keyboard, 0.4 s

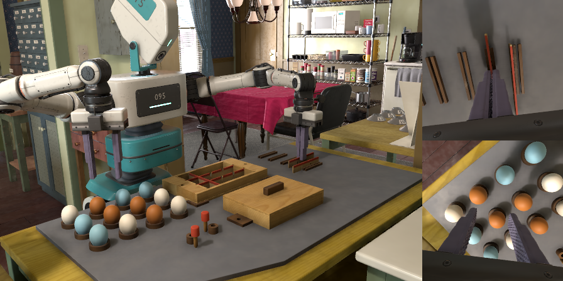R -281 357 1024, 0 100 0, 100 0 -5, 55. L 302 452 1416, -1 100 0, 67 1 -74, 2. Base. Camera 494, -1 26 96, 100 3 0

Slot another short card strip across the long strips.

L> a13 r41 s6 k1 q11 x2
